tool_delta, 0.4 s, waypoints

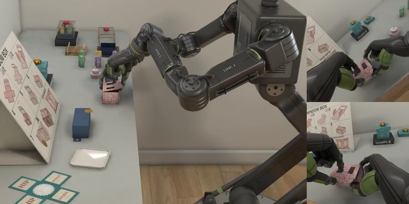R -122 719 1740, -3 64 -76, -100 -4 1, 31, tips 16 20 124, 15 88 125, 6 45 63, -10 43 56, -22 42 51. L -100 677 1701, -4 100 8, 99 5 -11, 8, tips 15 -30 126, 15 -61 125, 6 -44 74, -10 -40 64, -21 -40 58. Base. Camera 1576, 1 41 91, 100 -4 0

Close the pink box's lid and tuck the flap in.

R500500500500500500485t499510499i501491501m500500501r500500500l500500500 L498497508532494503501t500501499i499500500m500500500r500500502l500501501 B500500500
